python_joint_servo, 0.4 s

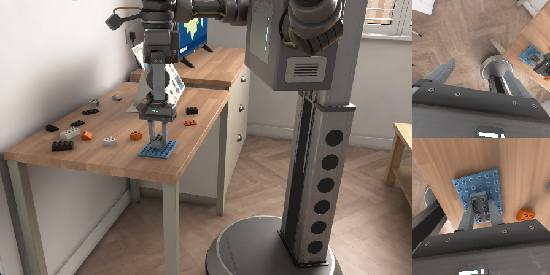R joints 94 -9 -117 88 -63 5 -63, 459 40 36, 0 0 -100, 94 -34 0, 30. L joints -37 136 44 114 -72 30 150, 459 371 307, 0 0 -100, 0 -100 0, 110. Torso joints 678. Base. Camera 470 1136 516, -14 -91 -40, -99 14 2
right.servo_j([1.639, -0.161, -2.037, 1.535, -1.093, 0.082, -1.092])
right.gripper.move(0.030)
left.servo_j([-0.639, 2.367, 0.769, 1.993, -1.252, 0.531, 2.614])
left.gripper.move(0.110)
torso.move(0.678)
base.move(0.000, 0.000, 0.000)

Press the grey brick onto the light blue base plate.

right.servo_j([1.633, -0.165, -2.041, 1.525, -1.090, 0.081, -1.097])
right.gripper.move(0.000)
